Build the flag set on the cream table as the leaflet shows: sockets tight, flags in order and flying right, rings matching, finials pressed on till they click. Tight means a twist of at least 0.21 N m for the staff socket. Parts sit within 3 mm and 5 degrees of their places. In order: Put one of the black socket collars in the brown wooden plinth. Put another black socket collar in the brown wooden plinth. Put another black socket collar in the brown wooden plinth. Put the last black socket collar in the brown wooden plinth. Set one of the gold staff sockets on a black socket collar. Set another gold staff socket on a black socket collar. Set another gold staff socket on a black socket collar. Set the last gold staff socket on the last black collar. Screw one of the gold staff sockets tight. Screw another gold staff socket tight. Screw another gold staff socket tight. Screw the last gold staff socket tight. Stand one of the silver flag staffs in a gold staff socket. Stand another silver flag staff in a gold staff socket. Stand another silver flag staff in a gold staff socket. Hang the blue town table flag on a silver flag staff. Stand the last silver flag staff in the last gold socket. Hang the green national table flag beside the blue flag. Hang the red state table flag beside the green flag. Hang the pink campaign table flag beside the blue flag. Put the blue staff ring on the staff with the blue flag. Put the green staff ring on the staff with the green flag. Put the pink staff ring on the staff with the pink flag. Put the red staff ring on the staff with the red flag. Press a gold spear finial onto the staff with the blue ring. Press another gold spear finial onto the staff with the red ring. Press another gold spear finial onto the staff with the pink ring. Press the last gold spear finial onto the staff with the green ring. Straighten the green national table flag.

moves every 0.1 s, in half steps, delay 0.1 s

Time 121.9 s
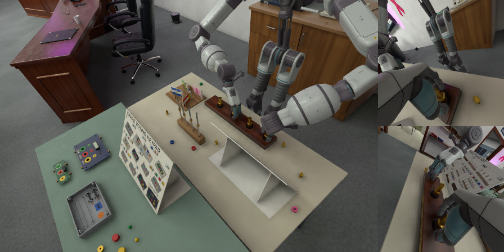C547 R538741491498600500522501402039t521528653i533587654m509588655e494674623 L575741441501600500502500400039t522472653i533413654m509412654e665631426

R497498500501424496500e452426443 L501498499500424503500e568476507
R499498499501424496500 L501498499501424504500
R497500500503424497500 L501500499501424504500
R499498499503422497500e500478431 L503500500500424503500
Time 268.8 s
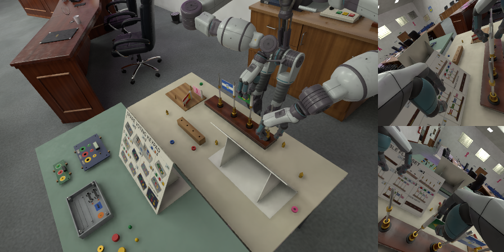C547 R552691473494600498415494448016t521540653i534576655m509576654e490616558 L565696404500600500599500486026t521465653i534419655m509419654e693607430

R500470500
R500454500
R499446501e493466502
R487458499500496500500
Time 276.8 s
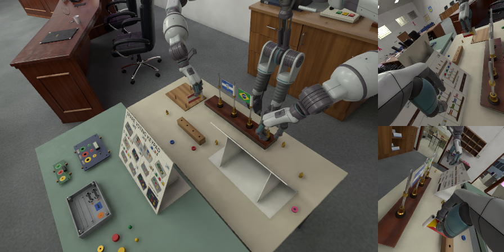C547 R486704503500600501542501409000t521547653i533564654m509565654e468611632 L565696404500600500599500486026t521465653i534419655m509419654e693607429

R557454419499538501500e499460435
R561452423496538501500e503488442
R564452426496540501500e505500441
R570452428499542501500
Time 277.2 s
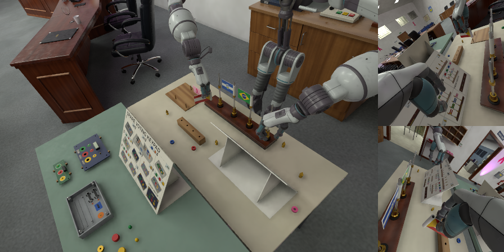C547 R499694486501600501516501401000t521547653i533564654m509565654e468602618 L565696404500600500599500486026t521465653i534419655m509419654e693607430

R574450432499540501500
R580450435499540501500
R584452439497540503500e517502413
R588452446497540503500e524496406
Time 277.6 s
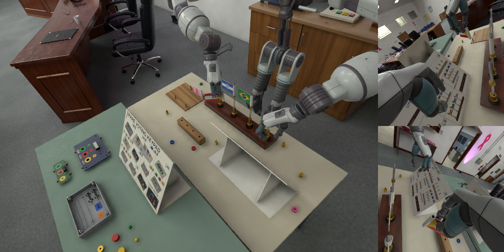C547 R515684472501600501486501401000t521547653i533564654m509565654e469603603 L565696404500600500599500486026t521465653i534419655m509419654e693607429

R591452452500542503500e531492399
R594450455500542503500e538488392
R597454458500540503500e545486388
R600454460500540503500e553484385
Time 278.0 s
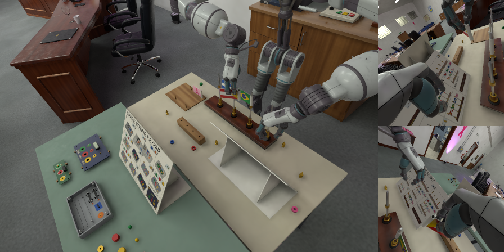C547 R534674463501600500457500410000t521547653i533564654m509565654e476601582 L565696404500600500599500486026t521465653i534419655m509419654e693607430

R603452460500540503500e563482383
R601456462501540501500e573484382
R600462463501538501500e579486387
R590472468500534503500e578490400
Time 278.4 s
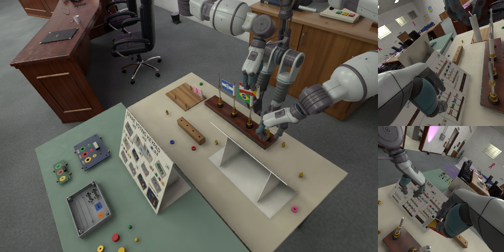C547 R555664454501600500433501426000t521547653i533564654m509565654e488598559 L565696404500600500599500486026t521465653i534419655m509419654e693607429

R575480472500530503500e571496418
R551496479501522501500e552504444
R530506490500512500500
R511508497
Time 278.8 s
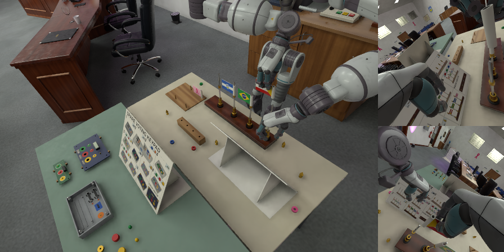C547 R569661449501600500420500440000t521547653i533564654m509565654e502598542 L566696404500600500599500486026t521465653i534419655m509419654e693607429

hold
hold
hold
hold
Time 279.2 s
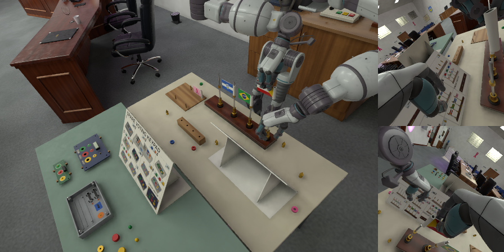C547 R569662449501600500420500440000t521547653i533564654m509565654e504598540 L565696404500600500599500486026t521465653i534419655m509419654e693607429

hold
R503506497500502503500
R504512496500504506500
R508520494499506510500i499496498m500496498
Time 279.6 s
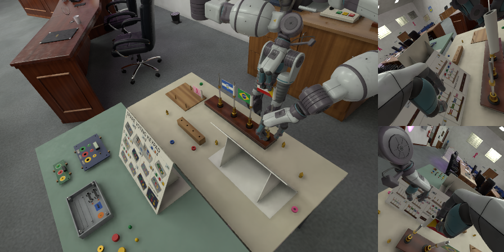C547 R570663449499600500419499441000t521547653i533564654m509565654e504598540 L565696404500600500599500486026t521465653i534419655m509419654e693607429

R510524493500506511500e527522476
R507524493500504508500e521536484
R500520494500502506500e510536493
R496512499e504520499
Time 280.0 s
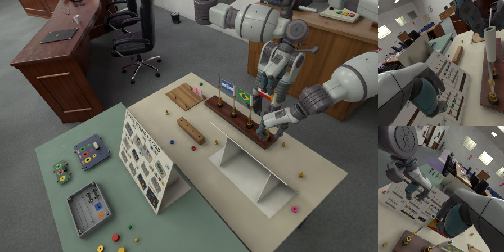C547 R571668447493600500417494444000t521548653i534565654m509565654e509603536 L565696404500600500599500486026t521465653i534419655m509419654e693607429

R494512500
R497508500
R501510501
hold
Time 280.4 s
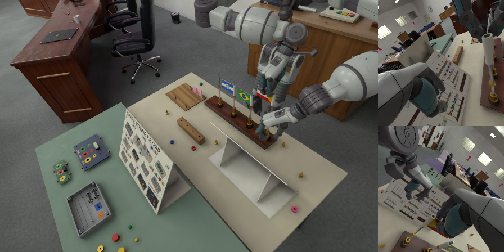C547 R570670447492600500417493444000t521548653i534565654m509565654e509606536 L565696404500600500599500486026t521465653i534419655m509419654e693607429

R501502499
hold
hold
R500514500
